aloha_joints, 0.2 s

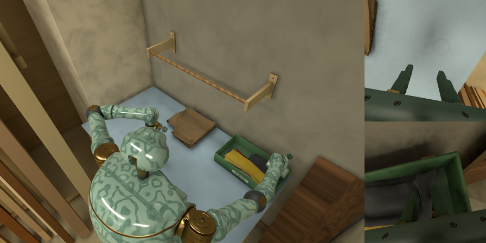R joints 69 22 -46 35 66 -77 -146, 698 -347 42, 37 -5 -93, -11 -99 1, 26. L joints 96 71 -92 128 122 -107 2, 371 301 171, 0 1 -100, -100 0 0, 49. Torso joints 350. Base. Camera -163 -378 1158, 54 46 -70, 63 -78 -2
[1.682, 1.234, -1.610, 2.237, 2.137, -1.874, 0.029, 0.45, 1.207, 0.377, -0.796, 0.610, 1.145, -1.342, -2.549, 0.23, 0.350, 0.000, 0.000, 0.000]

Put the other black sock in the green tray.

[1.682, 1.234, -1.610, 2.237, 2.137, -1.874, 0.029, 0.45, 1.208, 0.385, -0.792, 0.608, 1.149, -1.344, -2.561, 0.23, 0.350, 0.000, 0.000, 0.000]
